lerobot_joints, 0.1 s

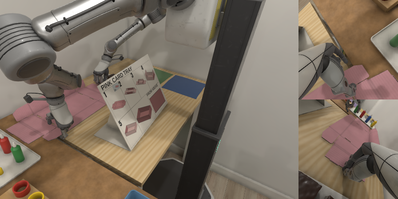R joints 57 29 -91 75 100 -29 -50, 577 -32 16, 0 0 -100, -2 100 0, 0, tips 18 48 133, 25 55 135, 6 51 133, -11 55 131. L joints 29 70 -78 112 55 -57 -122, 435 420 40, 53 1 -85, 85 1 53, 42, tips 12 -11 131, 16 -91 132, 7 -47 80, -11 -44 71. Torso joints 941. Base. Camera -196 785 630, 40 -74 -54, -86 -51 7
{"right_j1.pos": 56.9, "right_j2.pos": 28.5, "right_j3.pos": -91.1, "right_j4.pos": 75.1, "right_j5.pos": 99.8, "right_j6.pos": -29.3, "right_j7.pos": -50.4, "right_grip.pos": 0, "right_thumb_x.pos": 18.2, "right_thumb_y.pos": 47.8, "right_thumb_z.pos": 132.7, "right_index_x.pos": 24.8, "right_index_y.pos": 55.1, "right_index_z.pos": 135.4, "right_middle_x.pos": 5.7, "right_middle_y.pos": 50.6, "right_middle_z.pos": 133.4, "right_ring_x.pos": -10.8, "right_ring_y.pos": 55.4, "right_ring_z.pos": 131.4, "left_j1.pos": 28.6, "left_j2.pos": 70.0, "left_j3.pos": -77.8, "left_j4.pos": 111.7, "left_j5.pos": 54.9, "left_j6.pos": -57.1, "left_j7.pos": -122.1, "left_grip.pos": 41, "left_thumb_x.pos": 12.4, "left_thumb_y.pos": -10.7, "left_thumb_z.pos": 130.6, "left_index_x.pos": 16.2, "left_index_y.pos": -91.3, "left_index_z.pos": 131.8, "left_middle_x.pos": 6.8, "left_middle_y.pos": -46.8, "left_middle_z.pos": 79.8, "left_ring_x.pos": -11.1, "left_ring_y.pos": -43.7, "left_ring_z.pos": 71.2, "t1.pos": 940.8, "forward.pos": 0.0, "left.pos": 0.0, "turn_left.pos": 0.0}

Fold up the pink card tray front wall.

{"right_j1.pos": 57.4, "right_j2.pos": 28.3, "right_j3.pos": -91.5, "right_j4.pos": 75.7, "right_j5.pos": 98.9, "right_j6.pos": -28.9, "right_j7.pos": -48.9, "right_grip.pos": 0, "right_thumb_x.pos": 21.2, "right_thumb_y.pos": 73.8, "right_thumb_z.pos": 118.7, "right_index_x.pos": 21.0, "right_index_y.pos": 37.2, "right_index_z.pos": 127.1, "right_middle_x.pos": 5.5, "right_middle_y.pos": 45.7, "right_middle_z.pos": 130.6, "right_ring_x.pos": -10.9, "right_ring_y.pos": 55.9, "right_ring_z.pos": 131.4, "left_j1.pos": 28.6, "left_j2.pos": 70.0, "left_j3.pos": -77.8, "left_j4.pos": 111.8, "left_j5.pos": 54.9, "left_j6.pos": -57.1, "left_j7.pos": -122.0, "left_grip.pos": 41, "left_thumb_x.pos": 12.7, "left_thumb_y.pos": -11.0, "left_thumb_z.pos": 130.0, "left_index_x.pos": 16.3, "left_index_y.pos": -90.6, "left_index_z.pos": 131.3, "left_middle_x.pos": 6.8, "left_middle_y.pos": -47.2, "left_middle_z.pos": 79.6, "left_ring_x.pos": -11.1, "left_ring_y.pos": -43.7, "left_ring_z.pos": 71.3, "t1.pos": 940.7, "forward.pos": 0.1, "left.pos": 0.1, "turn_left.pos": 0.0}
